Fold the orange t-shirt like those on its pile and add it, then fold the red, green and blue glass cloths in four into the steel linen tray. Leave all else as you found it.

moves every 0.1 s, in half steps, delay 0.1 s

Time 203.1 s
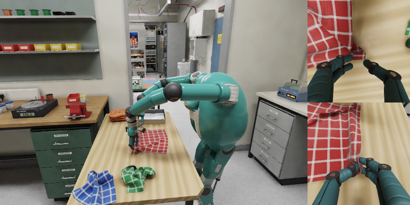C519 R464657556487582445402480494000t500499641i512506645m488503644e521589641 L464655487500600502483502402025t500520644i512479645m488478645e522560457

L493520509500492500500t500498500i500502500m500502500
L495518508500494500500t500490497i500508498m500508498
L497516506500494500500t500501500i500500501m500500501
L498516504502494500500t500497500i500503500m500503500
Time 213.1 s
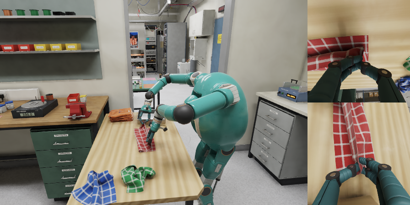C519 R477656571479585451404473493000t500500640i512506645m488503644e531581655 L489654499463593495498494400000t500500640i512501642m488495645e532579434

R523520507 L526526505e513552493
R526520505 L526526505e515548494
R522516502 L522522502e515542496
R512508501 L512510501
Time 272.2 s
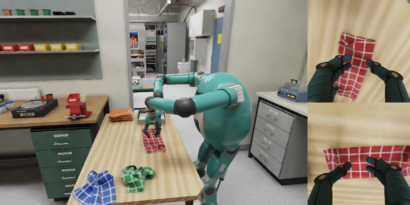C519 R502650544494600498519500402034t500474645i512525647m488525647e514576617 L494645503503600501407503463034t500526646i512475647m488475647e535575442

R505512478 L491500507500536498500
R505512478 L491500509502536498500
R505514478498500502500 L489500509502536500500
R505516478 L489502511502536500500
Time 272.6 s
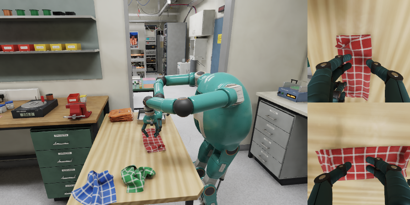C519 R503653539492600497519499402034t500474645i512525647m488525647e513578613 L492645504504600501400504492034t500526646i512475647m488475647e533575445

R505516478498502502500e496504479 L488502513502536500500
R505516478e497504477 L490502517502536498500
R502514480500500502500 L490502517502538498500
R502510486 L488502519502538498500
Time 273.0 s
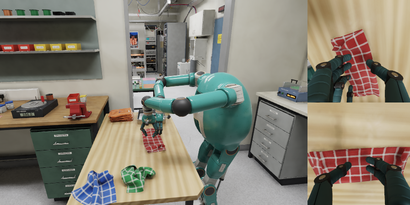C519 R504656535491600496518498402034t500474645i512525647m488525647e513580609 L490645507505600501401504516034t500526646i512475647m488475647e532576449

L488502519504536500500
L489504521504536500500
L489506521502536498500
L489506523502536498500
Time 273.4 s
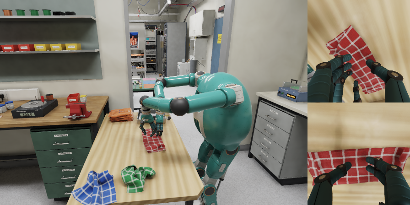C519 R505658533490599496518498402034t500474645i512525647m488525647e513581607 L487646511506600502411505545034t500526646i512475647m488475647e530577453

L489504523502538498500
L489504523502538500500
L491506523502536500500
L491508523502536500500
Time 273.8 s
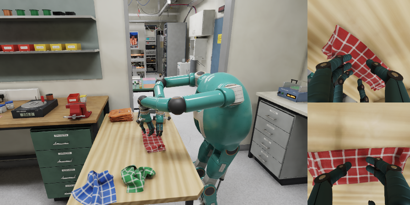C519 R505658533490599496518498402034t500474645i512525647m488525647e513581607 L485647515508600501425505566034t500526646i512475647m488475647e528578460

L491508521502536498500
L491508521502538498500
L493508521504536498500
L494508519504536500500
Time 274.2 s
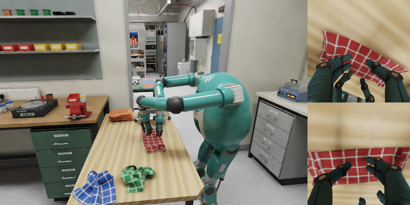C519 R505658533490599496518498402034t500474645i512525647m488525647e513581607 L483648521510600500448505585034t500526646i512475647m488475647e527580466

L494508519502536500500
L496508518502536500500
L498510516502534498500
L498514514502522498500
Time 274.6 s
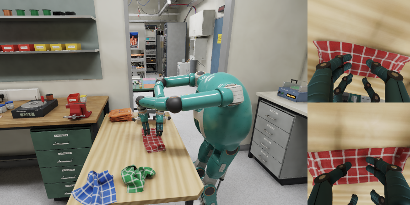C519 R505657533490599496518498402034t500474645i512525647m488525647e513581607 L482650525510599500473503596034t500526646i512475647m488475647e526581472

L498518514500508500500
L499522512
L499524510
L499516506
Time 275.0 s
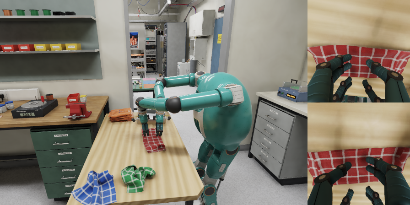C519 R505657533490599496518498402034t500474645i512525647m488525647e513581607 L481654528511599499482503598034t500526646i512475647m488475647e526583476

hold
hold
R500506500 L500506500
R500514500 L502514500
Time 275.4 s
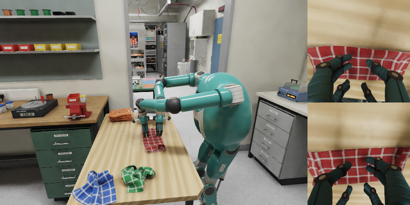C519 R505658533490599496518498402034t500474645i512525647m488525647e513581607 L481656528511599499482503598034t500526646i512475647m488475647e526584477

R502520500 L502522500
R502522500 L500522500
R500524500 L500524500
R500524500 L502524500
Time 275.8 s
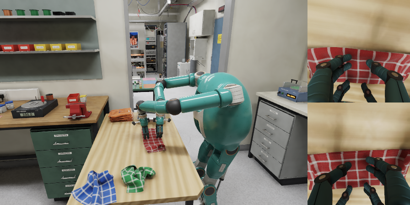C519 R505662533491599496518498402034t500474645i512525647m488525647e513583607 L482660528511599499482503598034t500526646i512475647m488475647e527586478

R500522500 L502522500
R500516500 L500518500
R500510500
hold
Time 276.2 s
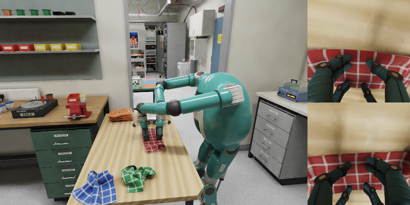C519 R505665533490599496519498402034t500474645i512524646m488525647e513586607 L482664529511599499482503598033t500526645i512475646m488475647e527589479

R500506502500500500500 L500506500
Ri500501501
hold
Rt500500501
Rt500502501i500499501m500498500 Li500499500m500501499
Rt500506499i500496500m500495499 Lt500495499i500503500m500505499
Rt500513496i500490497m500489497 Lt500490498i500507499m500508498
Rt500515495i500488497m500488497 Lt500486495i500511497m500511497
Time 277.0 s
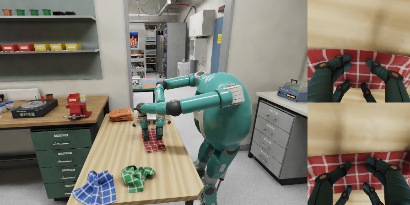C519 R505665533490599496519497402031t500475646i512524647m488523647e513586607 L482664529510599499482503598032t500525645i512475646m488477646e527589479

Rt500508498i500492499m500493499 Lt500489497i500510498
Rt500501500i500497500m500498500 Lt500495499i500506500m500505499
Rt500497502i500501502m500501501 Lt500501501i500501501m500501501
Rt500495502i500503502m500503501 L500502500t500502502
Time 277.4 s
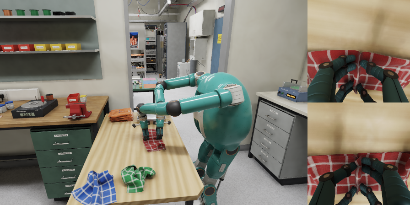C519 R505666532490599495519497402010t500487642i512514644m488514645e513586607 L482665528511599499482503598008t500512642i512485644m488487644e527589479

R500504502t500494503i500505502m500505502 Lt500503502i500499501m500499501
Rt500496502i500504502m500503501 Lt500501501i500500501
Rt500502500i500500501m500498500 Lt500497499i500503500m500503499
Rt500506498i500496499m500493498
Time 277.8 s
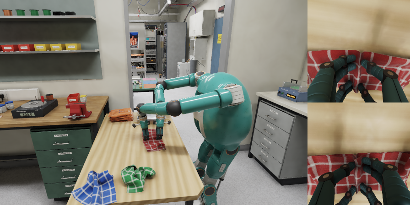C519 R505666533490599495519497402016t500483644i512515645m488518646e513586607 L482664528510599499482503598011t500514643i512485644m488487645e527589479

Rt500509496i500494498m500491497 Lm500503500
Rt500510496i500493498m500491497 Lt500498500m500502500
Rt500510496i500492498m500491497 Lt500493498i500505500m500506499
R500504502t500511496i500490497m500491497 Lt500490496i500508498m500508497
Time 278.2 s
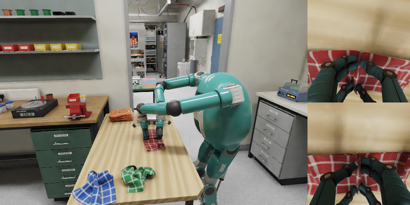C519 R505666532490599495519497402004t500490642i512512644m488510644e513586607 L482664528511599499482503598005t500511642i512488644m488490644e527589479

Rt500518490i500484493m500484493 L498504500t500482491i500515495m500515494
Rt500520489i500483493m500483492 Lt500479488i500518493m500517492
Rt500520488i500483492m500482491 Lt500478487i500518492m500519491
Rt500520488i500482492 Lt500477486
R502506502t500521488m500481491 Li500518491m500520490
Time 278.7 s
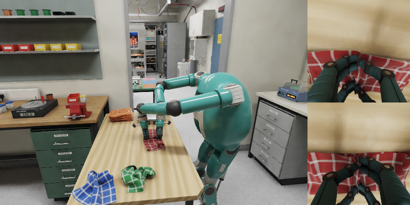C519 R505666533490599495519497402000t500494641i512508644m488508644e513586607 L482664529511599499482503598000t500507642i512491644m488492645e527589479

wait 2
R502494502t500521487 L500494500
R504484500i500481491 L500484498
R504470498m500481491 L500470498
R506460499t500521487 L502460498
R506456499500502500500m500482491 L502456498500502500500
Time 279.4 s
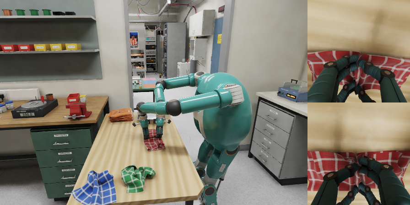C519 R505663533490599496519498402000t500495641i512507644m488506644e513585607 L482661529511599499482503598000t500507642i512492644m488492645e527587477

R506456499 L500456498
R506456499i500481491 L500456498
R506458501 L502458498
R506466501 L502464498
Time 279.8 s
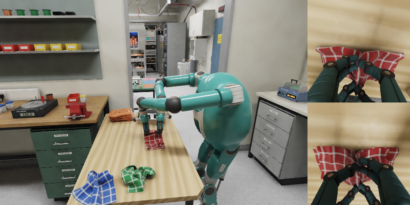C519 R506653532490599496518498402000t500495641i512507644m488506644e513579608 L483652528511599499483503599000t500507642i512492644m488492645e526582475

R506474499 L500472500
R504486498m500481490 L498486500
hold
hold
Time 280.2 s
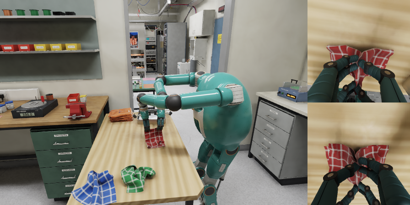C519 R507647532490599496518498402000t500495641i512507644m488506644e512576608 L484647529511599499483503599000t500507642i512492644m488492645e526579474

L496498498
hold
R502494500 L498494498
R502476498 L498476498
R504460498 L498458498
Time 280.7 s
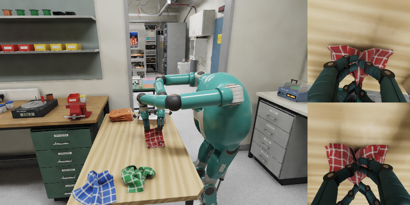C519 R506646532490599496517498402000t500494642i512507644m488506644e512576608 L484646528511599499483503599000t500507642i512492644m488492645e526579474

R506454499500502500500e500468500 L500452498500502500500
R506458499e500468500 L504456498
R506460497 L504458497
R508460497 L504460497
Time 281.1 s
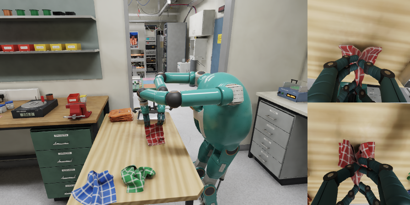C519 R507637532489599496517498401000t500495642i512507644m488506644e512570609 L485636528511599499484503599000t500507642i512492644m488492645e526574472

R508464497500502498500 L506462499500502500500
R511466495 L508464497
R513470495500502500500 L511468495
R515470494 L513470495500502500500
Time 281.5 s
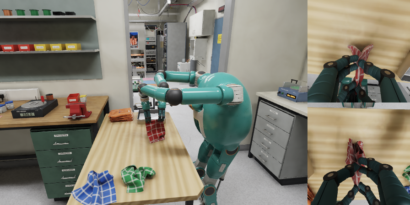C519 R509630531490599496516498401000t500495642i512507644m488506644e512566608 L487629528511599499485503599000t500507642i512492644m488492645e526570470

R517472492500502500500 L515470494
R521474490 L519472492500502500500
R525478491500502500500 L521474490500502500500
R527478489500504500500 L525476491500502500500
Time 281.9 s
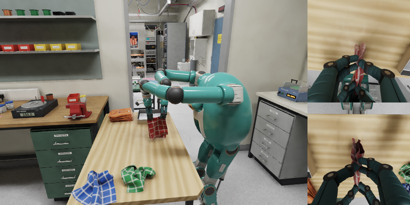C519 R513624530490599496515498401000t500495642i512507644m488506644e512563607 L491623527511599499487503599000t500507642i512492644m488492645e526566467

R529480489 L527480489500502500500
R527484489 L524484489500502500500
R517492494 L513490493
hold
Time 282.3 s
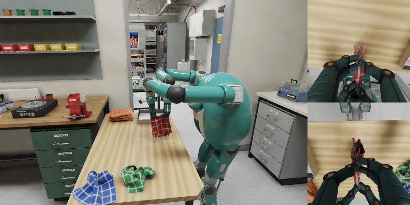C519 R518620527489599496513498401000t500494642i512507644m488506644e512560604 L496619525511599499488503599000t500507642i512492644m488492645e528564462

hold
hold
hold
hold
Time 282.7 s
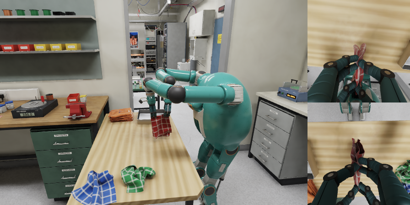C519 R518620527489599496513498401000t500494642i512507644m488506644e512560603 L496619525511599499488503599000t500507642i512492644m488492645e528564462

hold
hold
hold
hold
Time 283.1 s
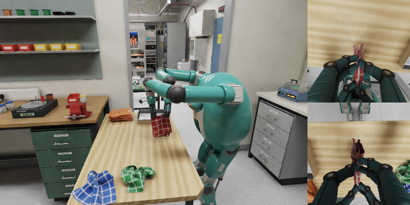C519 R518620527490599496513498401000t500494642i512507644m488506644e512560603 L496619525511599499488503599000t500507642i512492644m488492645e528564462

B500498500
B501493499
B502487497
B504482496
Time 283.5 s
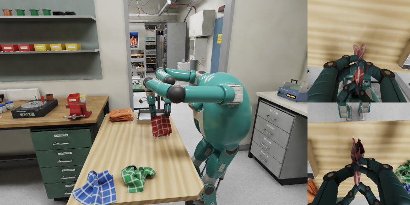C519 R518620529489599497513498401000t500494642i512507644m488506644e512560604 L496619526511599499488502599000t500507642i512492644m488492645e527564463

B505478495
B506474495
B506470494
B506467493
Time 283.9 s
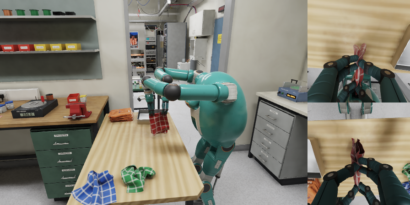C519 R515620540489599497511498401000t500494642i512507644m488506644e510560614 L492619538511599499490502599000t500507642i512492644m488492645e523564473

B507464492
B507463492
B507463492
B507464493
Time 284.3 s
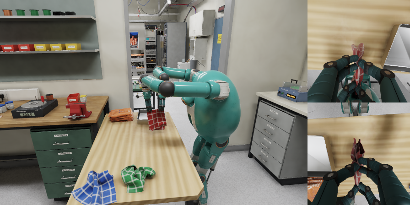C519 R510620558489599497509498400000t500494642i512507644m488506644e507560631 L487619556511599498492503600000t500507642i512492644m488492645e517564489

B508464493
B507466493
B506468493
B506472494
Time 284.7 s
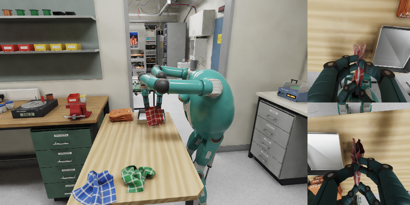C519 R505620574489599497507497400000t500495642i512507644m488506644e504560648 L483619573511599498494503600000t500507642i512492644m488492645e511564506

B505475495
B504480496
B503485497
B502491498
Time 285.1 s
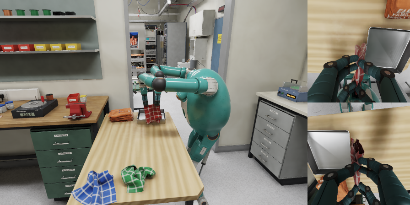C519 R503620586489599497505497400000t500495642i512507644m488506644e503560660 L480619585511599498496503600000t500507642i512492644m488492645e507564518

B501496499
hold
hold
hold
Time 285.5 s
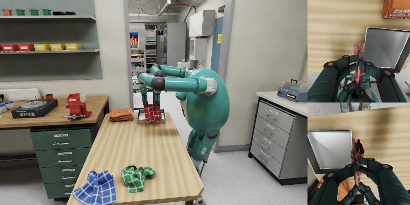C519 R502620587489599497505498400000t500495642i512507644m488506644e502560663 L480619586511599498496503600000t500507642i512492644m488492645e506564521

hold
L500500500
R500500500 L500500500
hold
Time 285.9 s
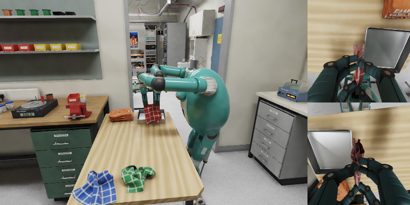C519 R503620587489599497505498400000t500495642i512507644m488506644e502560663 L480619586511599498496503600000t500507642i512492644m488492645e507564521

hold
hold
hold
hold
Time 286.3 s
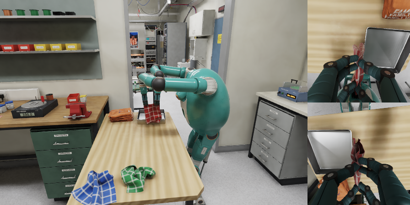C519 R502620587489599497505498400000t500495642i512507644m488506644e502560663 L480619586511599498496503600000t500507642i512492644m488492645e507564521

R502502512 L500502512
R501506526502502500500 L499504526502500500500
R501508532 L499506534
R501510532 L499508534502500500500
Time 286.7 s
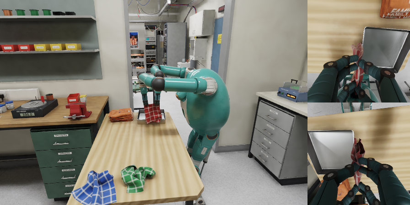C519 R503620590489599498505498400000t500495642i512507644m488506644e503560665 L480620589511599498496502600000t500507642i512492644m488492645e506564523

R501510532502500500500 L499510532
R501512534 L499512532502500502500
R501514536502502500500 L499514534
R501516536 L499516534502500500500
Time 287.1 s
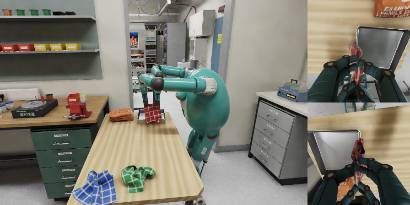C519 R503622596489599499504499400000t500495642i512507644m488506644e504561672 L480622596511599499496501600000t500507642i512492644m488492645e506565529

R499520536 L499518536
R498524538 L499522536
R498526538 L499524536
R498526538 L499526536
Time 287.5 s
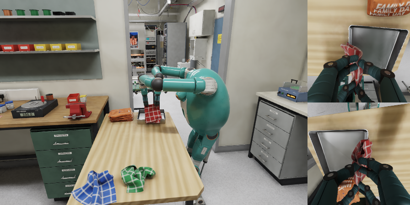C519 R503627605489599499503500400000t500495642i512507644m488506644e506563679 L480626604511599500496500600000t500507642i512492644m488492645e505568536

R499526536 L499526536
R499528536 L499526536
R499528536 L499528534
R499528534 L499530534
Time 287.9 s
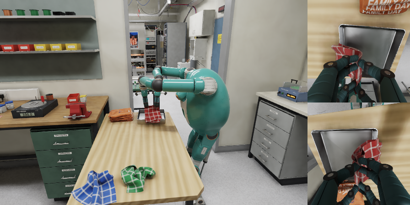C519 R502633613489599499504500400000t500495642i512507644m488506644e509566686 L480632612511599500496500600000t500507642i512492644m488492645e506571545

R499528532 L499530532
R499530532 L499530532
R499530532 L501528530
R499528532 L501528530
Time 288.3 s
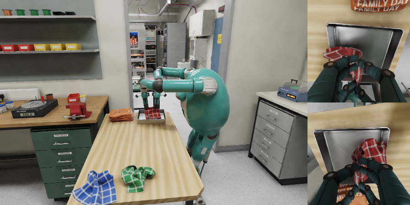C519 R502639620489599499504500400000t500495642i512507644m488506644e512569693 L479638619511599500496500600000t500507642i512492644m488492645e508574553

R499526528 L499528528
R499526526 L499526528
R499526526e513502519 L499524526
R499526526 L499526524
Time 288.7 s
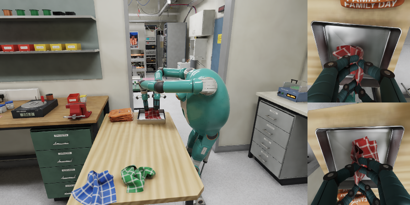C519 R502645626489599499503500400000t500495642i512507644m488505644e516572698 L479644625511599500496500600000t500507642i512492644m488492644e511578561

R499524524 L499524522
R501522522 L499522522
R501514514 L499514514
hold
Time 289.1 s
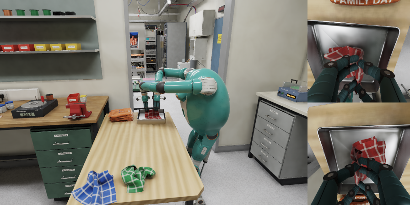C519 R502649630489599499504500400000t500495642i512507644m488505644e519573702 L479648629511599500496500600000t500507642i512492644m488493644e514581568

hold
hold
hold
hold
R500506508502500500500 L500506508
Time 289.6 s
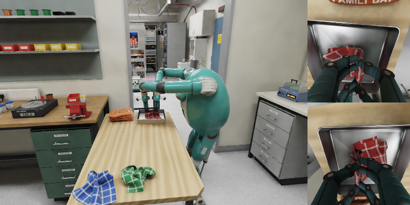C519 R502650631489599499504500400000t500495642i512507644m488505644e519573703 L479649630511599500496500600000t500507642i512492644m488493644e514581569

R499514514504500500500 L499514516502500500500
R499518518504500500500 L499518518504500500500
R499516518504500500500 L499516516504498500500
R499516514504500500500 L499516516504498500500
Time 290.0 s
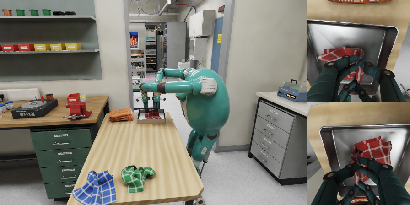C519 R501652633489599501504502400000t500495642i512507644m488505644e520574703 L479651632511599502496499600000t500507642i512492644m488493644e516583572

R500516512504500500500 L499516514504500500500
R500518512504502500500 L500518512504500502500
R500516512504502500500 L500518510504500502500
R500516510504500500500 L500518510504500500500
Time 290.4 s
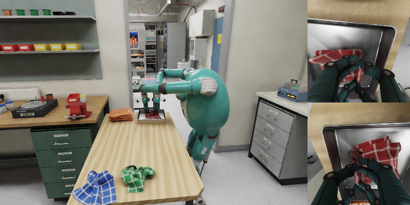C519 R501655636489599504504504400000t500495642i512507644m488505644e521576704 L479654635511599504496496600000t500507642i512492644m488493644e519585575

R500516508504500500500t500520488i500483491m500484491 L500514508504500500500t500480488i500516493m500518491
Rt500515492i500487494m500488494 L500508506t500483491i500513495m500515494
Rt500512495i500490496m500490496 Lt500485492i500511495m500513494
R500498500t500507497i500493498m500494498 L498498500t500490495i500507497m500509496
